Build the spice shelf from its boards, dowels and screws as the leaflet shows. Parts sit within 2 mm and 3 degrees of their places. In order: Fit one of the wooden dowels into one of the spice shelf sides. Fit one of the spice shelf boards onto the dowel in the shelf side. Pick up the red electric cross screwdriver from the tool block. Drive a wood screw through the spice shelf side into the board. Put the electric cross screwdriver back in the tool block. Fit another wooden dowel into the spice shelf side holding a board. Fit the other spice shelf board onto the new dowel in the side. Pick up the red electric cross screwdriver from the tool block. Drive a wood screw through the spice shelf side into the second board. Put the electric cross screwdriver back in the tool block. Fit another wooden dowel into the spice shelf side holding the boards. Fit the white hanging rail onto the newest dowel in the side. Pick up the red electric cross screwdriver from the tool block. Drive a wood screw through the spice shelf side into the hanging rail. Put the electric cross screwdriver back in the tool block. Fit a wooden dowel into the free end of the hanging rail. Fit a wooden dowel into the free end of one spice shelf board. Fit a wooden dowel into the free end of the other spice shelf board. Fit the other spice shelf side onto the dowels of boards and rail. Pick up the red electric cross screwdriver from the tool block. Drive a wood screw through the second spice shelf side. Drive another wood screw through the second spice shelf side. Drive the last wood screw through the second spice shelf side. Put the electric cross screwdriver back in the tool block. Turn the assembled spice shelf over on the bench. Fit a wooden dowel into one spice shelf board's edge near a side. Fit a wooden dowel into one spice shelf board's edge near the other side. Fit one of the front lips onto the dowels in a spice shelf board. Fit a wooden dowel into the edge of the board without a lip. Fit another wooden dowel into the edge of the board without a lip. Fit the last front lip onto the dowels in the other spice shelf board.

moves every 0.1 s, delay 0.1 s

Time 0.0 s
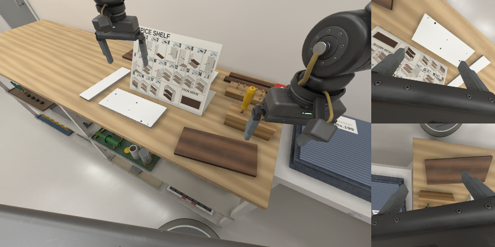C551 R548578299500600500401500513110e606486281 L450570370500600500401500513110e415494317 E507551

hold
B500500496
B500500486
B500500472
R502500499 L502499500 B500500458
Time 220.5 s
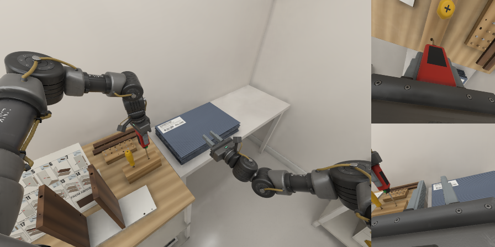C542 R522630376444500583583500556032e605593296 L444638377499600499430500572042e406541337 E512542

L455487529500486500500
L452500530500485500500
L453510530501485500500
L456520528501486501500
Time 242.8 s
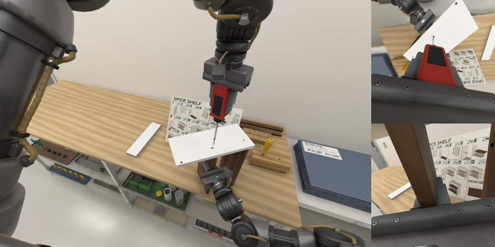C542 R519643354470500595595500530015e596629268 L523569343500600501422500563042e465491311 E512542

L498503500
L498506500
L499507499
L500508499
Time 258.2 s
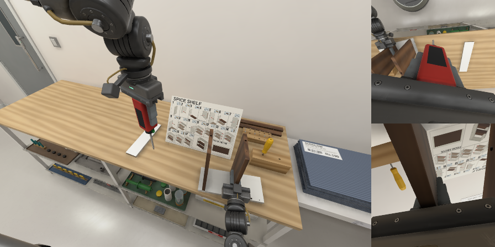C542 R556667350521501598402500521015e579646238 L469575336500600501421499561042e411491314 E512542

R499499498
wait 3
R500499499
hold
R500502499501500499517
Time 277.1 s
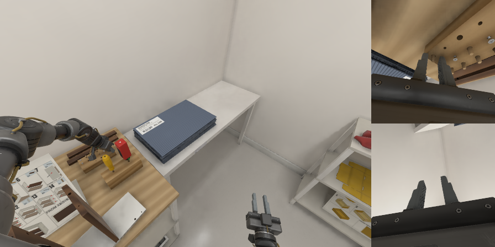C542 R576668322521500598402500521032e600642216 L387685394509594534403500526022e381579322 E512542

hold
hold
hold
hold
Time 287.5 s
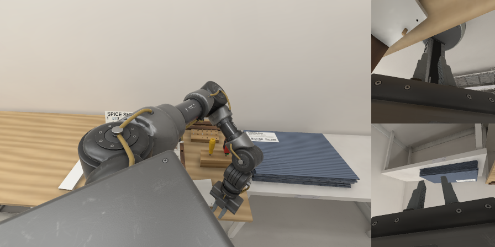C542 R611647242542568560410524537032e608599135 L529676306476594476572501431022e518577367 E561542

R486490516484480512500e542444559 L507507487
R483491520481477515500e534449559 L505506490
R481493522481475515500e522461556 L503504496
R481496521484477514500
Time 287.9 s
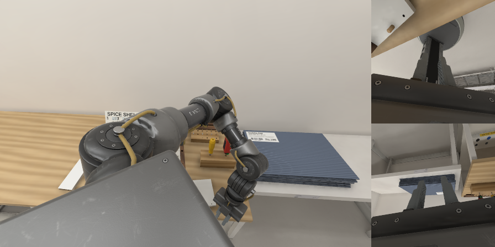C542 R604643249511586550401511502032e625577159 L532678301476594475572500431022e523580362 E561542

R484498516489483511500
R490499510494490507500
hold
hold
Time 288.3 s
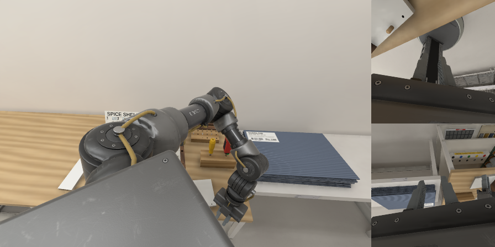C542 R600642254493591541401500484032e627573169 L532678301476594475572500431022e523580362 E561542

hold
hold
hold
hold
hold
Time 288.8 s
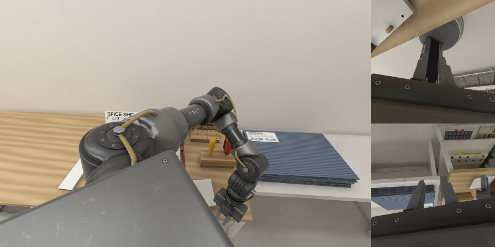C542 R600642254493591541401500484032e627573169 L532678301476594475572500431022e523580363 E561542

L499500500
hold
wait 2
B498500498
B493500493
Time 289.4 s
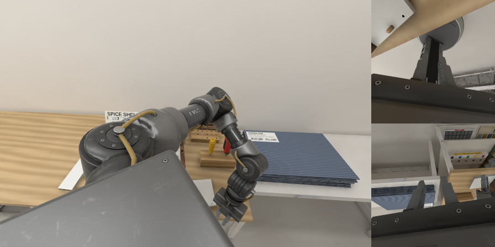C542 R600642254493591541401500484032e627573169 L532678301476594475572500431022e522580363 E561542

B487500486
B479500479
R498499497 B472501472
B465501466
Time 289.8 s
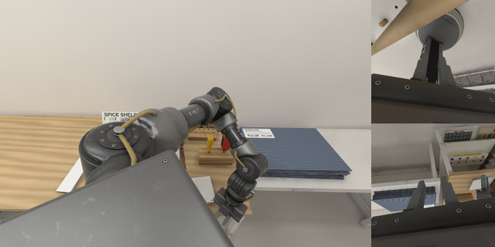C542 R600642254493591541401500484032e626573168 L532679301476594475572500431022e522580362 E561542

L499499498 B459501460
B453502455
B448502448
R499499498 B443503444
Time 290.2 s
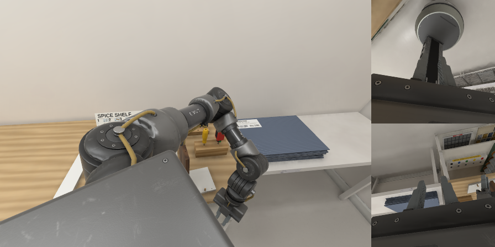C542 R600642254493591541401500484032e630573173 L532678301476594475572500431022e522580364 E561542

L499499499 B438503439
B434504435
R498499499500500500500 B432504433
R498499500 L499500500 B430504431
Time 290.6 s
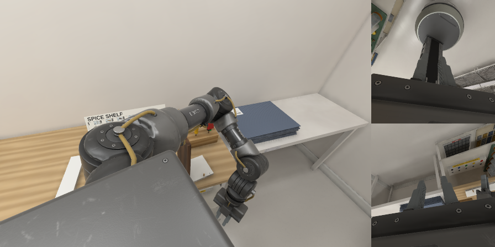C542 R600642254493591542401500484032e631573174 L532678301476594475572500431022e522580366 E561542

B429505430
B428505429
B428505431
B430504433
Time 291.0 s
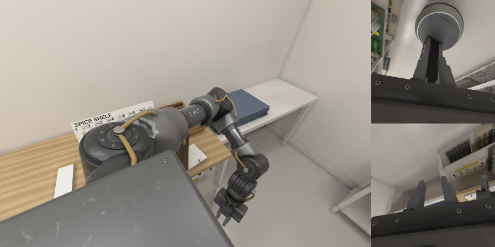C542 R600642254493591542401500484032e626573169 L532678301476594476572501431022e522581363 E561542

B431505433
B434504435
B437504438
B441504442
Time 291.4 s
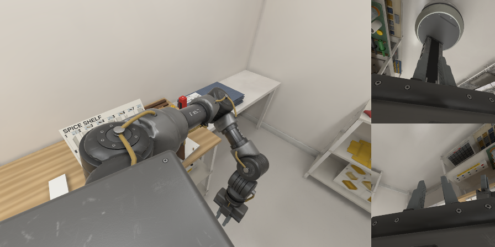C542 R600642254493591542401500484032e627573169 L532678301476594476572500431022e523581363 E561542

L500500501 B446503447
B450503453
B455503457
B462502463
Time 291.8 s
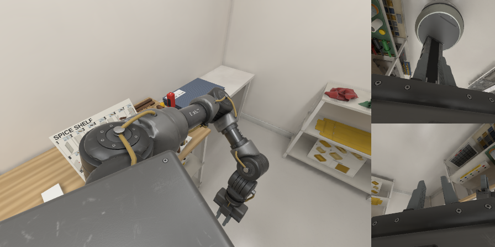C542 R600642254493591542401500484032e627573169 L533678301476594476572500431022e523581363 E561542

L500500501 B468502471
R501501503 B475501477
B483501485
B490501492
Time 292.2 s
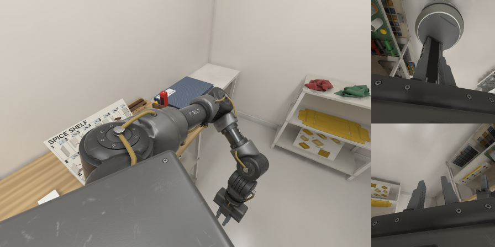C542 R600642254493591542401500484032e628573170 L533678301476594476572500431022e524581364 E561542

L501501502
B500501501
B501501505
L500500500 B500501510
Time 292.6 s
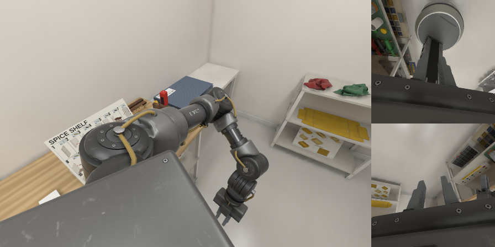C542 R600642254493591541401500484032e626573169 L532678301476594475572500431022e522580363 E561542

B500501516
B500501522
R499499501 L499500501 B500501527
R500500502 B500501531
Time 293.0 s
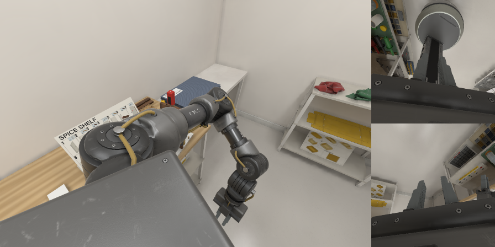C542 R600642254493591541401500484032e626573168 L532678301476594476572500431022e524580363 E561542

B500501536
B500501540
L499500500 B500501544
B500501549
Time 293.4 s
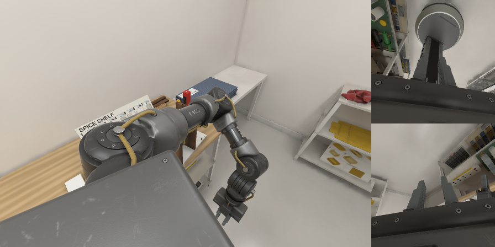C542 R600642254493591541401500484032e627573169 L532678301476594475572500431022e522580363 E561542

B499501553
R499500501 B499501557
B500501560
R499500500500499500500 B500501564
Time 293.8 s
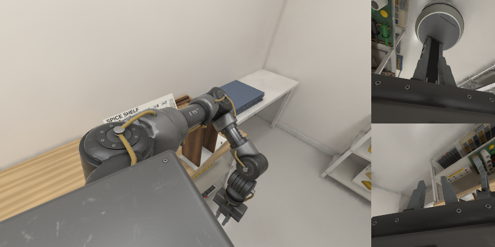C542 R600642254493591541401500484032e625573166 L532678301476594475572500431022e525580362 E561542

L499500500500499500500 B499501567
B499501570
R499499501 B499501573
R499499501 B499501575
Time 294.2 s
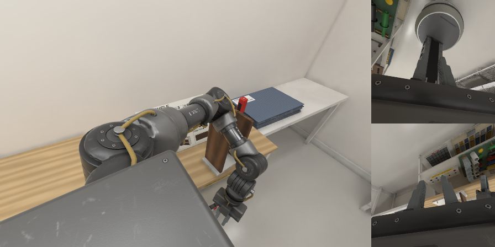C542 R600642254493591541401500483032e625573165 L532678301476594475573500432022e526581362 E561542

B499501578
B499501581
B499501581
B499501584
